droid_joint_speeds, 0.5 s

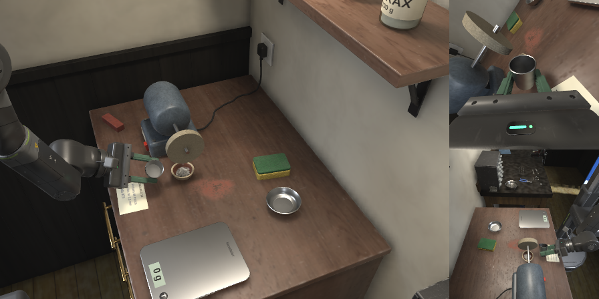R joints 50 46 114 -128 46 24, 344 -479 922, -2 -87 -50, -73 35 -58, 43. Torso joints 454. Camera -421 -386 1698, 68 -26 -68, -37 -93 0

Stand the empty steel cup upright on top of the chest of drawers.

[0.16, 0.09, 0.07, 0.02, 0.27, -0.89, 0.69, 0.000]
